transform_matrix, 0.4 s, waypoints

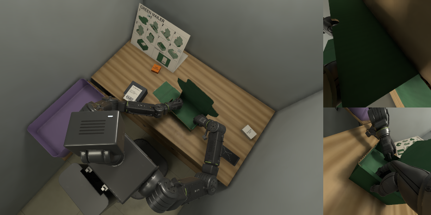R 493 -117 66, 1 4 -100, 8 100 4, 4, tips 11 25 105, 21 41 102, 5 42 102, -9 37 46, -19 35 43. L 536 78 55, 80 39 -46, -41 91 5, 0, tips 12 -30 104, 19 -43 105, 5 -43 104, -8 -36 49, -18 -35 45. Base. Camera 131 -141 1223, 23 22 -95, 70 -72 1
right matrix: -0.997 0.083 0.008 0.493 0.083 0.996 0.042 -0.117 -0.004 0.043 -0.999 0.066; gripper: 0.004; thumb: 0.011 0.025 0.105; index: 0.021 0.041 0.102; middle: 0.005 0.042 0.102; ring: -0.009 0.037 0.046; little: -0.019 0.035 0.043
left matrix: -0.435 -0.411 0.801 0.536 -0.146 0.910 0.388 0.078 -0.889 0.052 -0.456 0.055; gripper: 0.000; thumb: 0.012 -0.030 0.104; index: 0.019 -0.043 0.105; middle: 0.005 -0.043 0.104; ring: -0.008 -0.036 0.049; little: -0.018 -0.035 0.045
base: 0.000 0.000 0.000

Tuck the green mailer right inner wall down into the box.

right matrix: -0.995 0.094 -0.025 0.488 0.092 0.993 0.067 -0.120 0.031 0.065 -0.997 0.062; gripper: 0.000; thumb: 0.013 0.037 0.102; index: 0.020 0.044 0.103; middle: 0.005 0.045 0.104; ring: -0.008 0.034 0.055; little: -0.018 0.033 0.050
left matrix: -0.388 -0.407 0.827 0.537 -0.163 0.913 0.373 0.082 -0.907 0.010 -0.420 0.050; thumb: 0.013 -0.035 0.102; index: 0.019 -0.042 0.104; middle: 0.005 -0.040 0.104; ring: -0.008 -0.035 0.048; little: -0.017 -0.035 0.045
